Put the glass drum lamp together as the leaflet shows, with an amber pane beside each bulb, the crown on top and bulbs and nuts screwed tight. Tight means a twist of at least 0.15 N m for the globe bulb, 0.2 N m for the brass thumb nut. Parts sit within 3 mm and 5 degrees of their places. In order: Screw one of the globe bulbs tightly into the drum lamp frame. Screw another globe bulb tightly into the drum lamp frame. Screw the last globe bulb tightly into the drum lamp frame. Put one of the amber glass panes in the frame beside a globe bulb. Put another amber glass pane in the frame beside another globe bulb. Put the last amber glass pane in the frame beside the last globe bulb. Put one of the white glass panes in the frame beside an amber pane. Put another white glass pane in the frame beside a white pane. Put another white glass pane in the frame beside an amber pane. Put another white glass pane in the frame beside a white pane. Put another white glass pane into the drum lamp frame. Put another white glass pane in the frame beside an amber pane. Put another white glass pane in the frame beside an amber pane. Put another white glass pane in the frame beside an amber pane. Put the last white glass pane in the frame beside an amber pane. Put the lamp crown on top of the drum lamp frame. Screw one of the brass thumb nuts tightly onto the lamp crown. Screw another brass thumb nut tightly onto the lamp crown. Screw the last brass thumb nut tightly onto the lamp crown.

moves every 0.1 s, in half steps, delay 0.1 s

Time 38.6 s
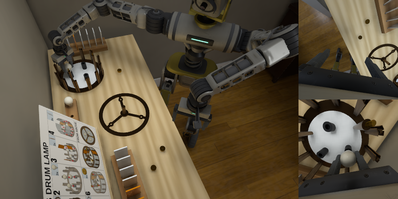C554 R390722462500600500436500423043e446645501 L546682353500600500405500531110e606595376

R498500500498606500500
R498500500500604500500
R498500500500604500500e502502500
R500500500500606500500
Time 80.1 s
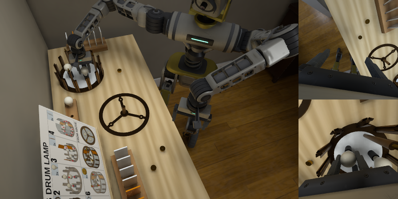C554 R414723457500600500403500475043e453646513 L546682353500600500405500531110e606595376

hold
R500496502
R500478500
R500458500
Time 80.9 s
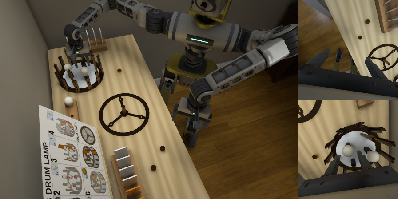C554 R414707456500600500404500472054e455645515 L546682353500600500405500531110e606595376

R486434447502446500500
R483458433502432500500
R480488425500424500500
R480512425500422500500
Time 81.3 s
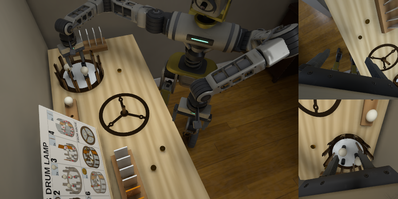C554 R411694444500600500424500435060e449644508 L546682353500600500405500531110e606595376

R482530425500424500500
R482538423500424500500
R480544425500422500500
R481546427498424502500
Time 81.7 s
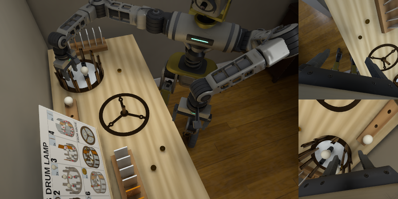C554 R407701428501600501473501404060e442643493 L546682353500600500405500531110e606595376

R481546429498428502500
R483544433498432500500
R486538445500442500500
R489530459500454502500
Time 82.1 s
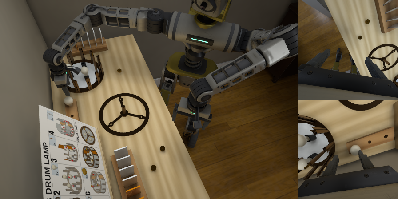C554 R403711413501600500525500403060e438644477 L546682353500600500405500531110e606595376

R492522473498470502500e498500470
R495516484498484502500
R498508494
hold
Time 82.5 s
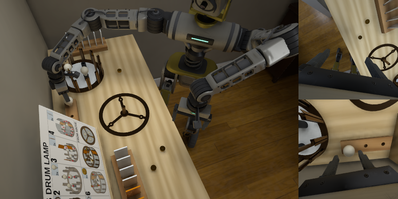C554 R402715408500600500543500410060e437645469 L546682353500600500405500531110e606595376

hold
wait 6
R500500498
hold
R500500498
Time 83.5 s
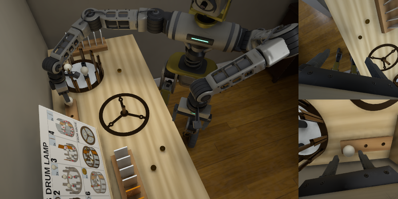C554 R402715408499600500543500410060e437645469 L546682353500600500405500531110e606595376

hold
hold
R500518498500500498500
R500538496
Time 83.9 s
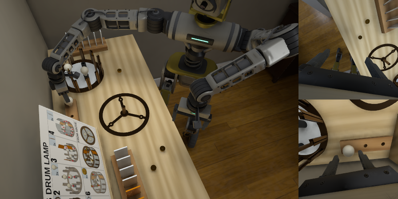C554 R401716408500600500543500410060e437645469 L546682353500600500405500531110e606595376

R500550498
R500552500
R500542500
R500526500
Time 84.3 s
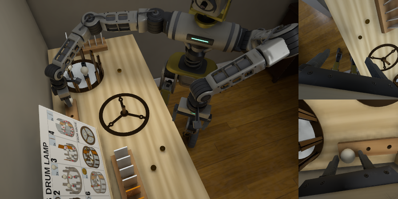C554 R401726407500600500543500410060e437648465 L546682353500600500405500531110e606595376

R500512500
hold
hold
R500498500500500500460
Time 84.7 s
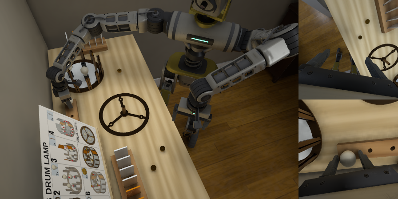C554 R401729407500600500543500410060e438649464 L546682353500600500405500531110e606595376

R500498500500500500460
R500500500500500500460
R500500500500500500490
R500500500500500500490
R500500500500500500490
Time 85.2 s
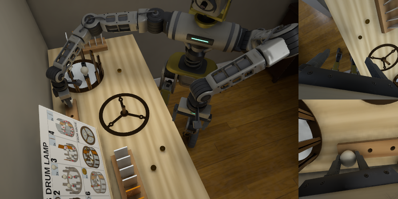C554 R401728407500600500543500410043e437649465 L546682353500600500405500531110e606595376

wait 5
R500480500
R500456500
R500432504500496500500
R501418512500490500500
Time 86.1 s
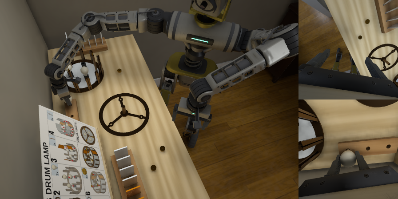C554 R402722407500600500544500410043e437647466 L546682353500600500405500531110e606595376

R502412524500480500500
R503412538502468498500
R502412558502452498500
R504414576500438500500
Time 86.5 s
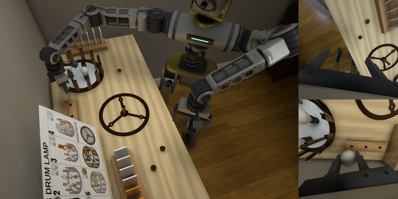C554 R402703414500600500560500420043e438643474 L546682353500600500405500531110e606595376

R504426588500428500500
R505444590500424500500e519506573
R505462590500422498500e523516570 Le502502502
R505476592500422498500
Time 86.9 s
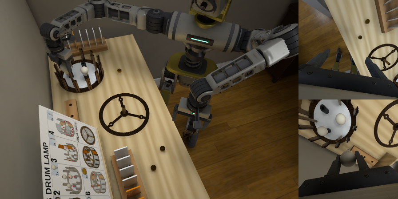C554 R403689433500600500593500462043e441642491 L546683353500600500405500531110e606595376

R505490592500422500500
R505500594502422500500
R507510592502422500500
R505522590500422500500e540516557
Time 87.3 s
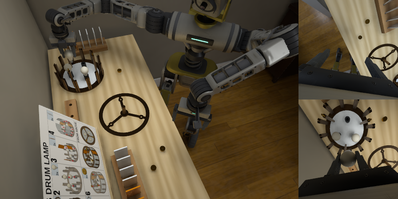C554 R404687453500600500598500520043e448645505 L546682353500600500405500531110e606595376

R505538592500424500500e546516559
R505554590500426500500e550514556
R506570580500432500500e543510545
R503580564500442500500e534514532
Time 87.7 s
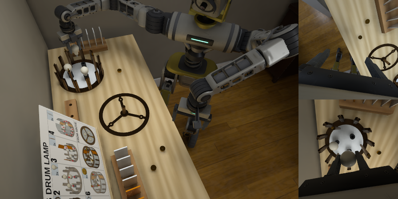C554 R405696472500600500573500569043e458648518 L546682353500600500405500531110e606596376

R501582546502460500500
R502576526500478500500
R501556512500490500500
R500534504
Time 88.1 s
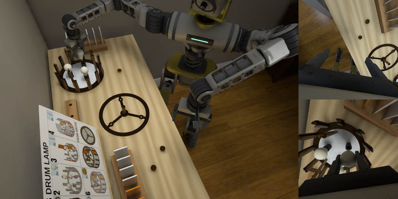C554 R406713481501600500553499585043e463650523 L546682353500600500405500531110e606595376

R500516500
hold
hold
hold
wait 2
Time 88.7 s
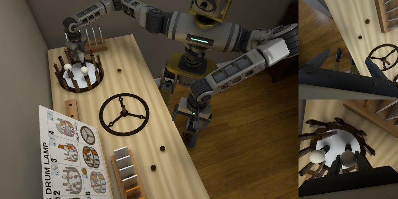C554 R406716481500600500552500585043e463651523 L546682353500600500405500531110e606595376

hold
R500502500
R502506498
R502510498e502510500
R500510500
R500510502
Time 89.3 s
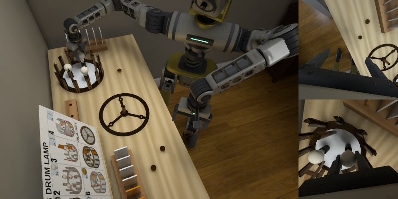C554 R406718481500600500552500585043e463652523 L546682353500600500405500531110e606595376

R500510500
R500510498
R500510498
R500510500
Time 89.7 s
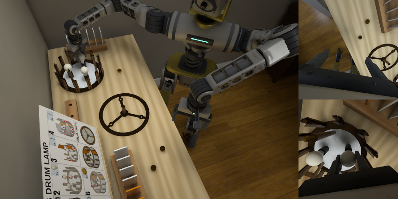C554 R406720481500600500552500585043e463652523 L546682353500600500405500531110e606595376

R500510500
hold
R500508500
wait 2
R500508500498544500500
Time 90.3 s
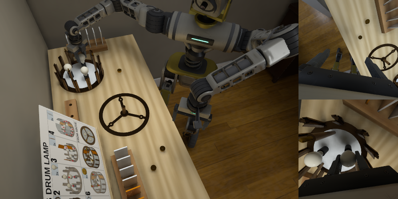C554 R406721481500600500552500585043e463652522 L546682353500600500405500531110e606595376

R500508500498590500500e504512502
R500508500500606500500e504512502
R500508500500608500500e502512500
R500508500500608500500e502510500
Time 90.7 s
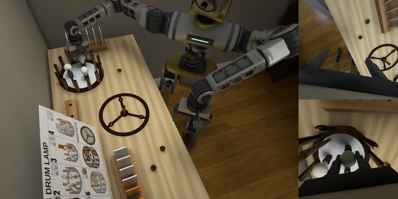C554 R406721481500600500588500548043e463653522 L546682353500600500405500531110e606595376

R498508500500610500500e504514500
R498508500500610500500e504514500
R498508500500608500500e502510500
R498508500500608500500e502510500
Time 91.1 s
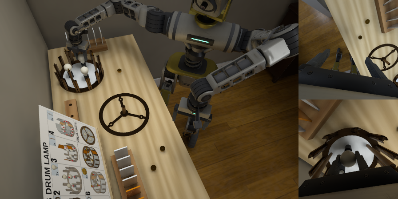C554 R406721481500600500595500470043e464656522 L546682353500600500405500531110e606595376

R498508500500610500500e504514500
R498508500500610500500e502512498
R498508500500608500500e502512498
R498508500500608500500e502514498
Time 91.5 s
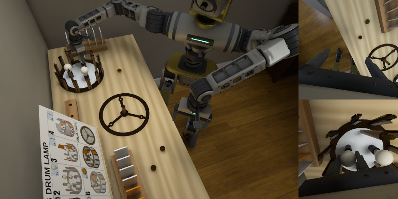C554 R406721481500600500545500411043e464658522 L546682353500600500405500531110e606595376

R498508500500610500500e502514498
R498508500500610500500e502514498
R498508500500608500500e504516498
R498508500500608500500e504520496
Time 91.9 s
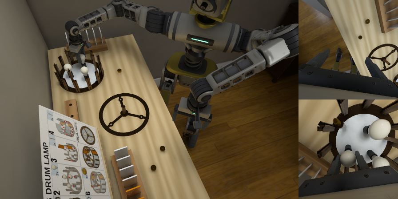C554 R406721481500600500467500406043e465661522 L546682353500600500405500531110e606595376

R498508500500610500500e504514498
R498508500498610500500e504516498
R498508500498608500500e504520496
R498508500500608500500e504522494
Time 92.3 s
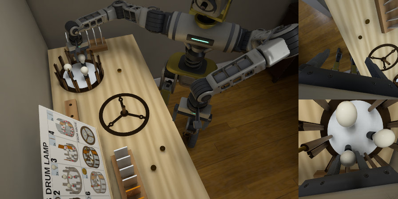C554 R406721481500600500409500458043e465664521 L546682353500600500405500531110e606595376

R498508500500610500500e504522494
R498508500500610500500e506522494
R498508500500602500500e506522494
R498508500498566500500
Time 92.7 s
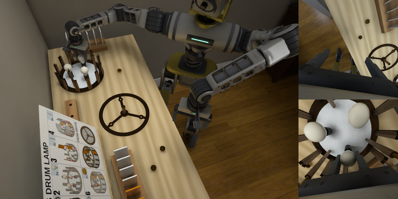C554 R406721481500600500407500536043e466668520 L546682353500600500405500531110e606595376

R498508500498528500510
R500508500500506500500
R500504500500498500500
R500498500500488500500
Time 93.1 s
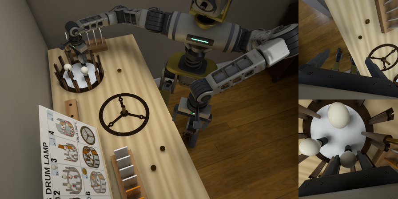C554 R406722481500600500422500562053e467670520 L546682353500600500405500531110e606595376

R500496500500472500500
R500498500500440500500
R500498500500408500500e498484506
R500500500500394500500
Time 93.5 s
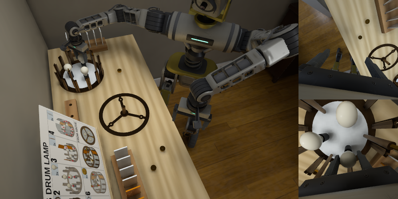C554 R406722481500600500409500542053e466668520 L546682353500600500405500531110e606595376

R500500500500392500500e496484504
R500500500500392500500
R500500500500392500500e498486504
R500500500500392500500
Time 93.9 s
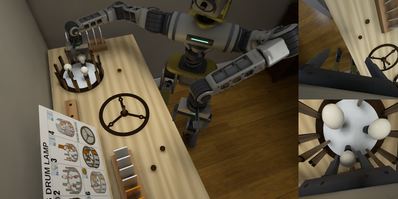C554 R406722481500600500407500464053e465664521 L546682353500600500405500531110e606595376

R500500500500392500500e498486502
R500500500500392502500
R500500500500392502500e498488502
R500500500500392500500
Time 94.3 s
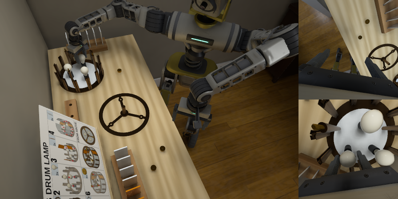C554 R406722481500600500462500408053e465660522 L546682353500600500405500531110e606595376

R500500500500392500500e496490500
R500500500500392500500
R500500502500392500500e500494502
R500500500500392500500
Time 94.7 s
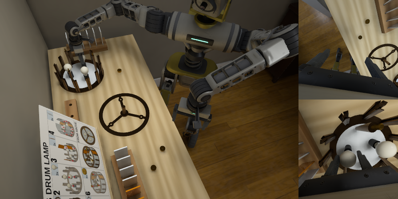C554 R406722481500600500541500409053e464658522 L546682353500600500405500531110e606595376

R500500500500392500500e498492500
R500500500500392500500
R500500500500392500500e498490500
R500500500500392500500
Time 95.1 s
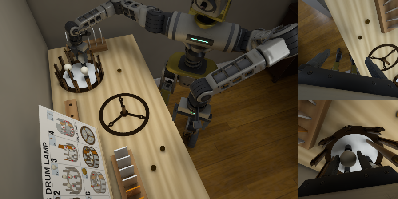C554 R406722481500600500594500466053e464655522 L546682353500600500405500531110e606595376

R500500500500392500500e498494500
R500500500500392500500
R500500500500392500500e498492500
R500500500500390500500e500496500
